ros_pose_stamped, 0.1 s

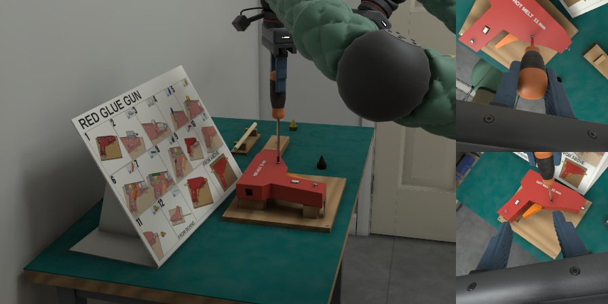R 563 0 289, 55 45 -70, 60 -80 -5, 50. L 681 46 252, 1 1 -100, 32 -95 -1, 28. Base. Camera 574 1326 594, 16 -92 -36, -99 -16 -3
right_pose: {position: {x: 0.5625, y: -0.0001, z: 0.2893}, orientation: {x: -0.880, y: -0.281, z: -0.357, w: 0.143}}
right_gripper: {position: 0.0501}
left_pose: {position: {x: 0.6814, y: 0.0462, z: 0.2520}, orientation: {x: -0.987, y: -0.163, z: -0.004, w: 0.004}}
left_gripper: {position: 0.0285}
base: {forward: 0.0000, left: 0.0000, turn_left: 0.000}

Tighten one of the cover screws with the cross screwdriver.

right_pose: {position: {x: 0.5626, y: 0.0000, z: 0.2892}, orientation: {x: -0.879, y: -0.281, z: -0.357, w: 0.143}}
left_pose: {position: {x: 0.6816, y: 0.0464, z: 0.2494}, orientation: {x: -0.993, y: -0.115, z: -0.004, w: 0.004}}
left_gripper: {position: 0.0161}
